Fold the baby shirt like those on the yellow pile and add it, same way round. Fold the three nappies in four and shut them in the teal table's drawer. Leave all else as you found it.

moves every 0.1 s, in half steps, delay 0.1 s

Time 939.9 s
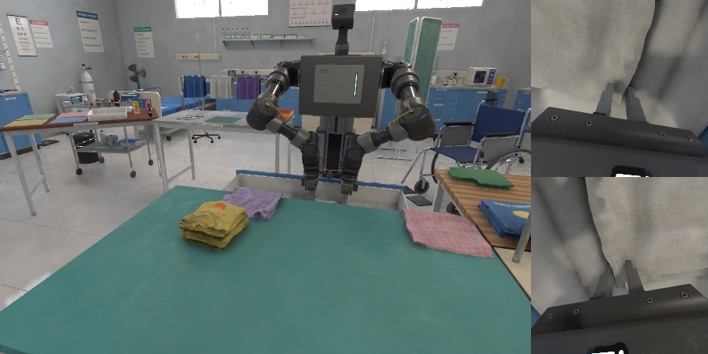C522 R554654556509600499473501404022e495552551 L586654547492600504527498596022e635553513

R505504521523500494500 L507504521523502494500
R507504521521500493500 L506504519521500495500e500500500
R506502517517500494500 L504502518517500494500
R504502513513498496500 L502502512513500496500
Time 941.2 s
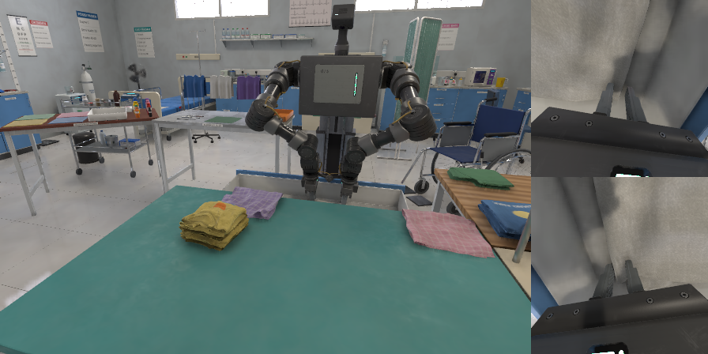C522 R555654561515597519474522406022e494553552 L587654552498597524527478594022e635553513

R499462498 L499462498496500501500
R499458498496500501500 L499458498496500501500
R497454497496500501500 L501456497496500501500
R494454496494500502506 L501452496494500502506
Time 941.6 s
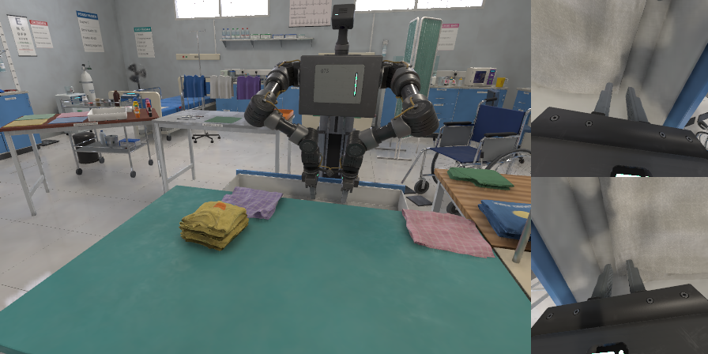C522 R555647561514598517474520405025e493548550 L587647552497598522527480594025e636549511

R490446491492500503500 L502446489492500503500
R485442488491500503504 L504440482491500503504
R481434481490500501500 L506434475491500503500e511440484
R476430479488500502505 L509430470489500504505e514436485
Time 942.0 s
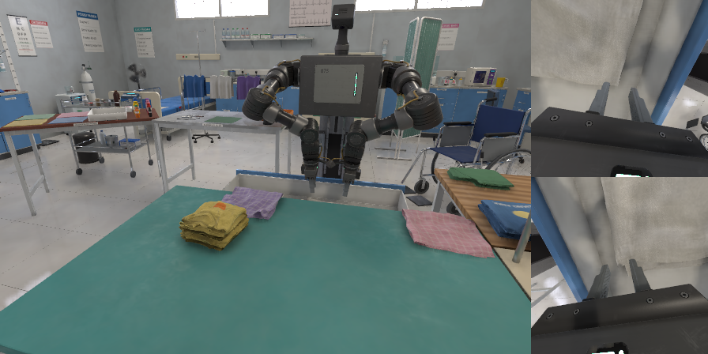C522 R553638559513598512474515405035e491540549 L588637550495598517527485595035e637541509

R470426474488500502500 L511426463489500504500e520428485
R467426471486500503505 L511428458487498504505
R466430467488502502500 L514432453489498504500
R463436466489502504505e471434508 L513436451489500504505
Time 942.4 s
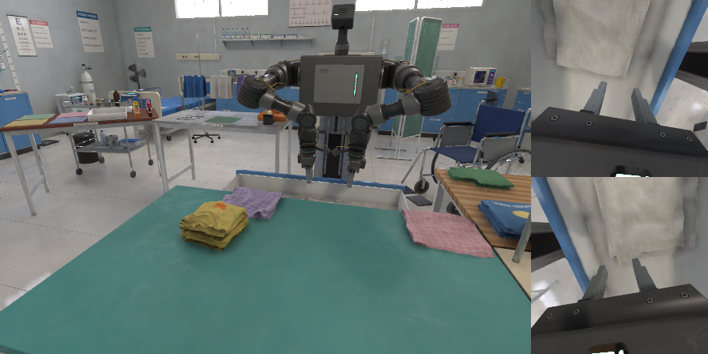C522 R548624555512599504474507404045e485529549 L590624543493599510527493596045e641529506

R461444467492500503500e470438510 L514444449492500503500
R463454464494500502504 L514452449492500503504
R461464460496500501500 L519464445
R459468455496500501505 L523468437496500501505
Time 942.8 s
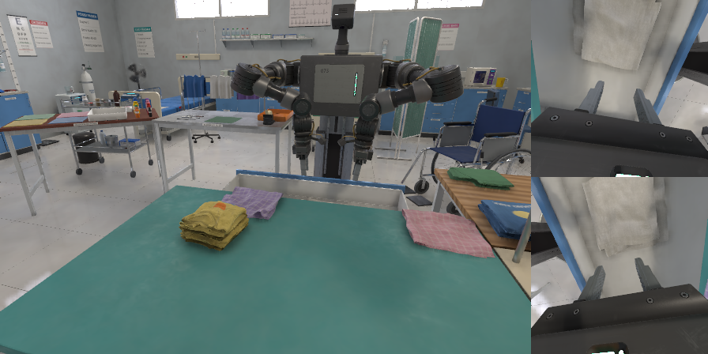C522 R541613548510599498473501404054e480517551 L592613534491599504527499596054e647519505

R454472446 L529474425
R450474439498500501505 L534474413498500501505
R443476431 L541476402497500499500e559472507
R439476426496500501504 L545476394497500499504e556470509
